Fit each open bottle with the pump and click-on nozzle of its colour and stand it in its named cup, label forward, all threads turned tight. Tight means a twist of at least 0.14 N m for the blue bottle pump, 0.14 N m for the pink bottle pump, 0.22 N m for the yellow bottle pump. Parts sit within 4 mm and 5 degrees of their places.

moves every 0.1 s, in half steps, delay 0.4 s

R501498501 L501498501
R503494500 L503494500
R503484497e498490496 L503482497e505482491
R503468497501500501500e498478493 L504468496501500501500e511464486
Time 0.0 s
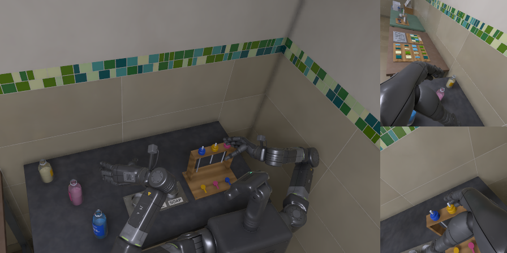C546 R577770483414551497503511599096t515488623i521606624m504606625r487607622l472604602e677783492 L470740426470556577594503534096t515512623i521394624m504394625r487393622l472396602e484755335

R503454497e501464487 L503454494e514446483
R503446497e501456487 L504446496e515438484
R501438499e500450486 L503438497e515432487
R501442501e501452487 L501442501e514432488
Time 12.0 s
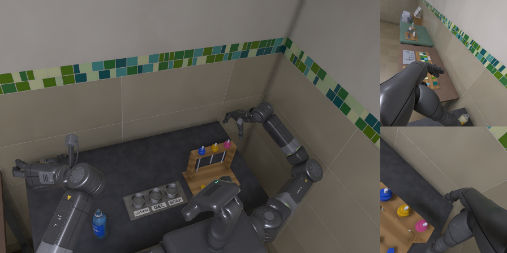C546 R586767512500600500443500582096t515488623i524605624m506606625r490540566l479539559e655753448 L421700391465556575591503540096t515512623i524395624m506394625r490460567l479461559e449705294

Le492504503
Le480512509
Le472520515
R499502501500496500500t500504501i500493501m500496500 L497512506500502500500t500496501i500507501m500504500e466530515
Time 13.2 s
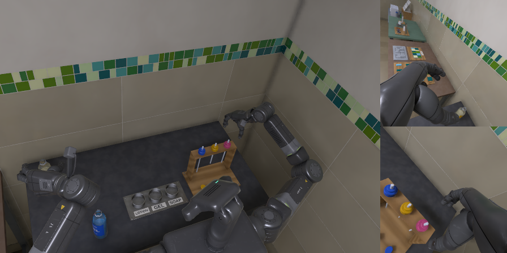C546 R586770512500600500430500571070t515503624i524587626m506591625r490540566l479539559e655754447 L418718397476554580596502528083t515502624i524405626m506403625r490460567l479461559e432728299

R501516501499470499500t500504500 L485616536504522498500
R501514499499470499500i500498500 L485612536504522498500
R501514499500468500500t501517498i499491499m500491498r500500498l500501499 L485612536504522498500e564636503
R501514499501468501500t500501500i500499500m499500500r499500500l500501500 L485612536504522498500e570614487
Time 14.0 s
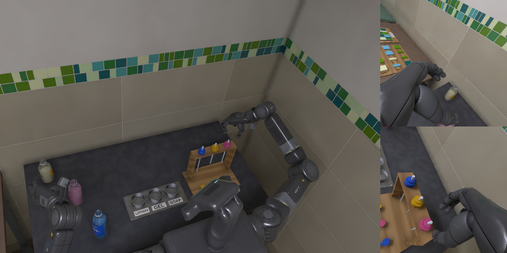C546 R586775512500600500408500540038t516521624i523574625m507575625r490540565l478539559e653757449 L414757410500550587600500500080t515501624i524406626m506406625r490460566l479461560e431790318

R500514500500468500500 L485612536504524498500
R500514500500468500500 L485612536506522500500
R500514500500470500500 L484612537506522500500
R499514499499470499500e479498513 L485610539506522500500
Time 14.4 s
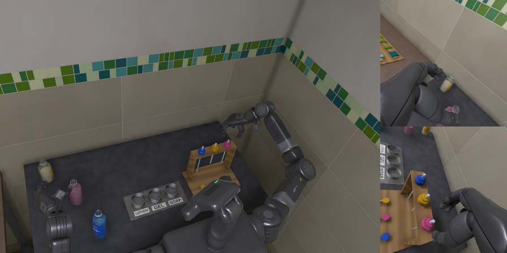C546 R586779512500600500401500517048t515515624i524578625m507578625r490540566l478540559e649758451 L412781418516547587598499482080t515501624i524406626m506406625r490460566l479461560e448809313

R500514500499470499500 L485608536504522498500
R499512499500472500500 L487602534504520498500
R499508499500482500500 L489568523503514500500
R499502499500492500500 L495530511
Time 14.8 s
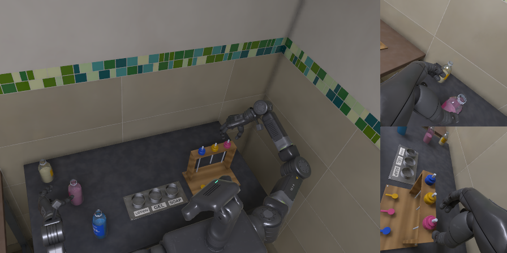C546 R586781512500600500400500499048t515515624i524578625m507578625r490540566l478540559e646759453 L410800425528545585595500469080t515501624i524406626m506405625r490460566l479461560e452812312

R501498499 L499502501500502500500
hold
hold
hold
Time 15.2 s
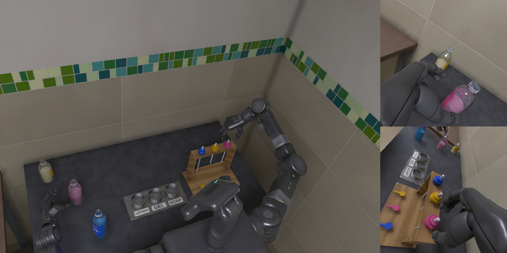C546 R585784512500600500401500483048t515515624i524578625m507578625r490540566l478540559e643759455 L408817430538542582591500458080t515501624i524406626m506405625r490460566l479461560e451811313

hold
hold
R501498499 L500496497
hold
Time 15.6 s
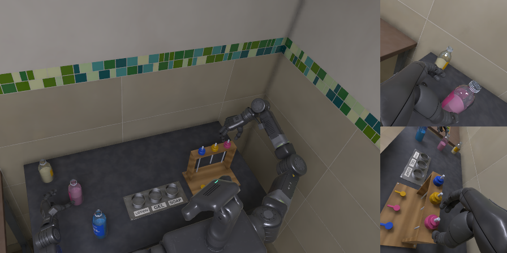C546 R586784512500600500402500483048t515515624i524578625m507578625r490540566l478540559e642759456 L408818430538542582591500458080t515501624i524406626m506405625r490460566l479461560e450811313

hold
hold
R500516497 L513512524
R498532496 L524524548
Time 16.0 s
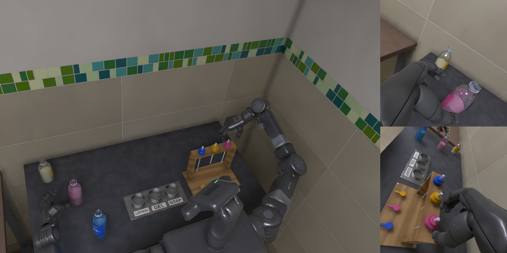C546 R586784512500600500401500483048t515515624i524578625m507578625r490540566l478540559e642759456 L408817430538542582591500458080t515501624i524406626m506405625r490460566l479461560e450811313

R497540497 L531530560
R500534500 L527524556
R500532500 L524524550
R500528497 L521520545
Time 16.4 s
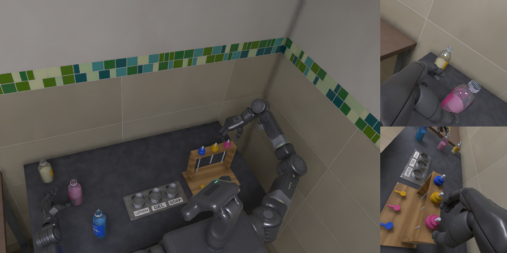C546 R586787511500600500401500483048t515515624i524578625m507578625r490540566l478540559e643760455 L410820434538542582591500458080t515501624i524406626m506405625r490460566l479461560e451813316

R500518497 L515514528
R500506497 L507504513
hold
Rt500503500i500497500m500498500 Lt500496500i500502500m500503500
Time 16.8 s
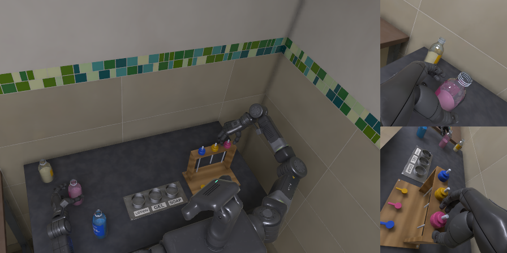C546 R585793512500600499401500483048t515515624i524578625m507578625r490540566l478540559e644762454 L414824444538542582591500458080t515501624i524406626m506405625r490460566l479461560e453817324

Rt500506500i500495500m500495500 Lt500494500i500504500m500505500
Ri500495500 Lt500494500i500504500
Rt500505500i500495500m500495500 Lt500494500i500504500m501505500
Rt500504500i500495500m500495500 Lt500494500i500504500m501505500
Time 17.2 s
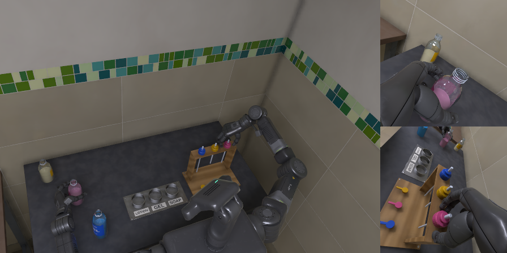C546 R585794511500600500401500483048t515515624i524578625m507578625r490540566l478540559e644763454 L416825446538542582591500458080t515501624i524406626m506406625r490460566l479461560e455818327

Rt500504500i500495500 Li500504500m500505500
Rt500504500i500495500m500495500 Lt500495500i500504500m500505500
Rt500504500i500495500m500495500 Lt500495500i500504500m500505500
Rt500499500i500497500 Li500504500m500505500
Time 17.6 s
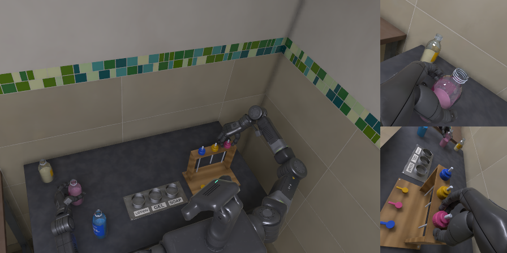C546 R585794511500600500401500483035t515522624i524572625m507571625r490540566l478540559e644763454 L415825446538542582591500458066t515493624i524411626m507412625r490460566l479461560e455818327

Rt501512497i499494498m499496498r500500499l501500499 Lt500501500i500505500m500505500
Rt502525493i499489497m499491496r500500497l501500498 Li500505500m500502500
Rt503536487i498485495m499487494l501500497 Li500505500m500499500
Rt503533487m500486494r500500497 Li500505500m500499500
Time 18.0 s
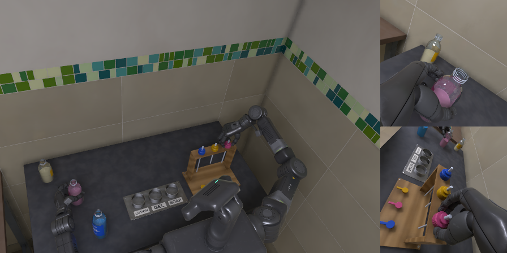C546 R585794511500600500401500483030t515523625i524568626m507567626r490540566l478540559e644763454 L416825446538542582591500458056t515488624i524416626m506418625r490460566l479461560e455818327

Rt504533487i497483494m500484494r500500497l500500498 Li500505500
Rr500500497l500500498 Lt500499500i500501500
Rr500500497l500500498 Lt500486499i499506499m500507499r500499499l500500499
Lt501473496i499511498m499513497r500500497l501500497
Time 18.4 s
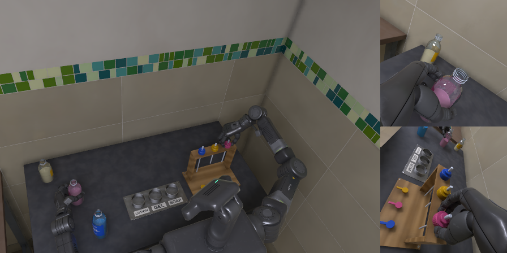C546 R585794511500600500401500483026t515526624i524567625m506567625r490540563l479540557e644763454 L415825446538542582591500458055t515490624i524422626m506419625r490460566l479461560e455818327

Ri498482494r500501497l500501498 Lt502464492i498517496m499517495
Li499517496r500500497
Lt503465491i499519496m500517495r500500497l501500497
R500496500r499501498l500501498 L500496497
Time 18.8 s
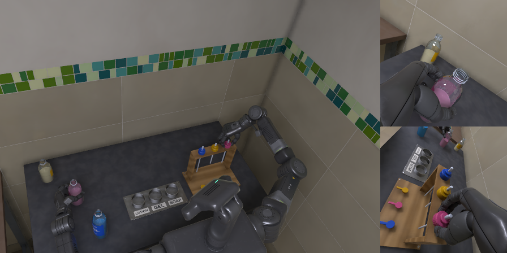C546 R585794511500600500401500483026t515526624i523567625m507567625r490540560l479540555e644763454 L415825446538542582591500458051t515488624i523424625m506421625r490460565l478461559e455818327

R500482500 L500482497m500517496r500500497
R501464499 L500464497r500500497l500500498
R500452497r500502499 L499452499
R500454497 L500452497
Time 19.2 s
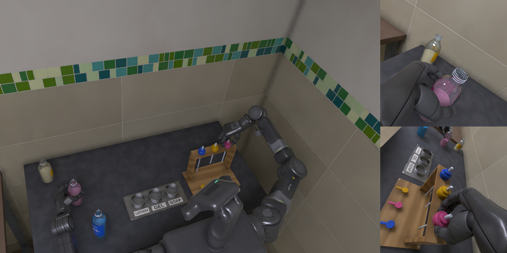C546 R585794511500600500401500483026t515526624i524567625m507567625r490541558l479541553e644763454 L415825446538542582591500458047t515486624i524425625m506422625r490460561l479461556e455818327

R499470499 L500468497r500499498l500499498
R500484497 L500484497
hold
Lr499499499l500499499
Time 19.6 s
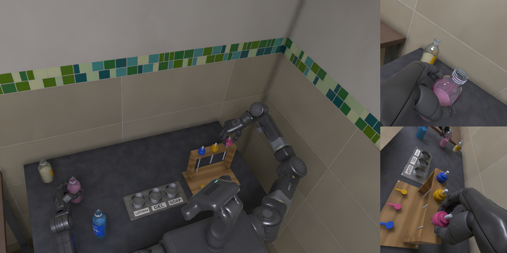C546 R585787512500600500401500483026t515526624i524567625m507567625r490543556l478541551e643761455 L415818446538542582591500458047t515486624i524425625m507422625r491460558l479461553e453818328

R501498499
R501486499500496500500 L517490502500502500500
R501462499500490500500 L548476510500506500500t504465491r500498499l500499500
R500440500500486500500e478466515 L581462517500510500500
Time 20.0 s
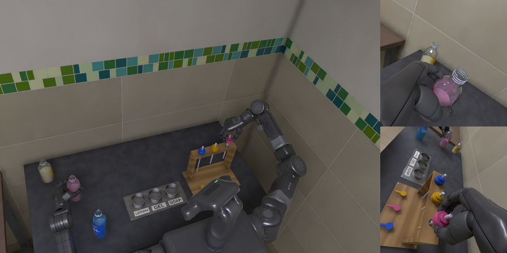C546 R585786511500600500402500483026t515526624i524567625m507567625r490543556l478541551e643760455 L415817446538542582591500458047t515486624i524425625m507422625r491460557l479460552e453817328

R500428500500484500500e471464516 L599454520500514500500
R500422497500482500500e466460518 L609450521500516500500
R498418496500480500500e461458518 L611450523500516500500
R494416492500480500500 L611448523500516500500
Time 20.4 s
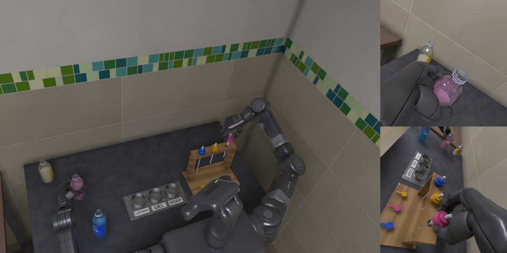C546 R585782512500600500402500479026t515526624i524567625m507567625r490543556l478541551e641759456 L421814447540542581590500456047t515486624i524425625m507422625r490458556l478458551e454818328

R491418486500480500500 L609450521500516500500
R482436475500480500500e478460506 L611454523500518500500e509508525
R471462458500480500500e497478500 L614462523500518500500e517508546
R459486442501482499500t505533487m499484493e511500497 L615472524500518500500e527512550
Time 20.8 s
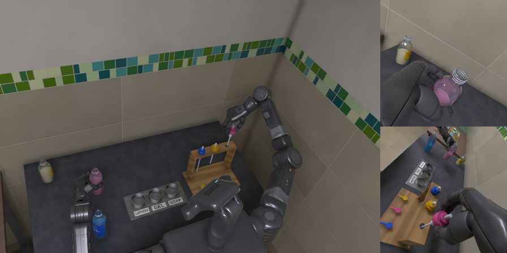C546 R585767512500600499406500467026t515526624i524567625m507567625r490543556l478541551e635752459 L442806452548543577585500447047t515486624i524425625m507422625r490457556l478458551e458821333

R453500433500484500500e513516495 L615486524500516500500e538518550
R447502430500484500500 L618498524500516500500e542516543
R447504430499484501500 L618512524500516500500
R445504433500484500500 L614524523499518499500
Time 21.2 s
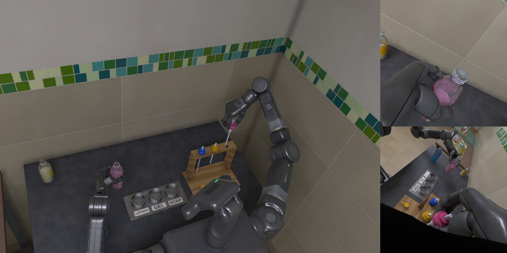C546 R581757506500600500411500455026t515526624i524567625m507567625r490543556l478541551e631744461 L463798456556543571579500438047t515486624i524425625m507422625r490457556l478458551e460822341

R443504435499484501500 L614530523499518499500
R439504439500482500500 L611530523500516500500e536508523
R435502444499482501500 L612532524500516500500e520502522
R431504448500482500500 L611532523500516500500t505465490e501494525
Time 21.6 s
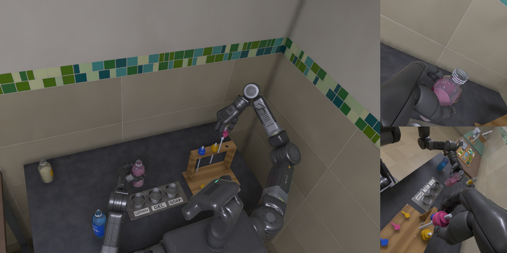C546 R571758494500600500416500446026t516526624i524567625m507567625r490543556l478541551e633747461 L486799461563543565572500430047t515486624i524425625m507422625r490457556l478458551e469826349

R427504452500482500500 L607534522500516500500e496492530
R425504456500482500500 L584538516500512500500e495494523
R423504459499482501500 L553546509500508500500e502500504
R437502468499486501500 L526542502e504504493
